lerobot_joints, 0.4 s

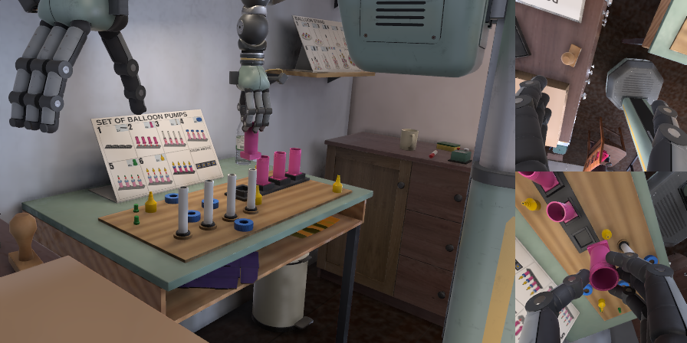R joints 109 50 -123 113 -68 6 5, 467 -276 210, -4 2 -100, -82 57 4, 30, tips 0 -21 144, 23 15 145, 0 26 147, -23 15 144. L joints 156 74 -146 141 -84 16 -120, 333 353 323, 0 0 -100, 0 -100 0, 126, tips 0 76 145, 23 -74 147, 0 -74 147, -23 -74 147. Torso joints 716. Base. Camera -74 724 398, 44 -86 -26, -88 -47 5
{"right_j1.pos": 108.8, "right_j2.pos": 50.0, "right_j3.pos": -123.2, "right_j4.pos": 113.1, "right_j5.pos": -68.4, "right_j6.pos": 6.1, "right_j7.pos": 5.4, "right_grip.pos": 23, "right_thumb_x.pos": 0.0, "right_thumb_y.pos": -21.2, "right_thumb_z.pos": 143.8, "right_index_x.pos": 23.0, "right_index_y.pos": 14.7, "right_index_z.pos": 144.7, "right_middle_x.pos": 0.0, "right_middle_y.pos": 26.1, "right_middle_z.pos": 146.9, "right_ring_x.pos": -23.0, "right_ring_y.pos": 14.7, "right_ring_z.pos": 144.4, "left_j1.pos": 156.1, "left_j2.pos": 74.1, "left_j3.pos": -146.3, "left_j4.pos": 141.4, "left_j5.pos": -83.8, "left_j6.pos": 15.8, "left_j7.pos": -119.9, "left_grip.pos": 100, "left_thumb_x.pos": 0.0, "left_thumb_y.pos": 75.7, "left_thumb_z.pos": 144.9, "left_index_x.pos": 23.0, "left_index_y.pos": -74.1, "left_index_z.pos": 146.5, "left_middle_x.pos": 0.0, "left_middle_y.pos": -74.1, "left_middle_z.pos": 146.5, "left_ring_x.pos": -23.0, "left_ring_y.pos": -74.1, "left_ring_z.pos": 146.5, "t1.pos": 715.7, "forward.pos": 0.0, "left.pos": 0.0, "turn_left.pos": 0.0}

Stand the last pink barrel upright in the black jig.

{"right_j1.pos": 101.1, "right_j2.pos": 48.3, "right_j3.pos": -126.3, "right_j4.pos": 101.6, "right_j5.pos": -61.3, "right_j6.pos": 3.5, "right_j7.pos": -12.0, "right_grip.pos": 12, "right_thumb_x.pos": 0.0, "right_thumb_y.pos": -11.0, "right_thumb_z.pos": 141.0, "right_index_x.pos": 23.0, "right_index_y.pos": 13.6, "right_index_z.pos": 143.7, "right_middle_x.pos": 0.0, "right_middle_y.pos": 9.4, "right_middle_z.pos": 142.0, "right_ring_x.pos": -23.0, "right_ring_y.pos": 15.4, "right_ring_z.pos": 144.5, "left_j1.pos": 156.1, "left_j2.pos": 74.1, "left_j3.pos": -146.3, "left_j4.pos": 141.5, "left_j5.pos": -83.9, "left_j6.pos": 15.8, "left_j7.pos": -119.9, "left_grip.pos": 100, "left_thumb_x.pos": 0.0, "left_thumb_y.pos": 75.7, "left_thumb_z.pos": 144.9, "left_index_x.pos": 23.0, "left_index_y.pos": -74.1, "left_index_z.pos": 146.5, "left_middle_x.pos": 0.0, "left_middle_y.pos": -74.1, "left_middle_z.pos": 146.5, "left_ring_x.pos": -23.0, "left_ring_y.pos": -74.1, "left_ring_z.pos": 146.5, "t1.pos": 715.6, "forward.pos": 0.0, "left.pos": 0.0, "turn_left.pos": 0.0}
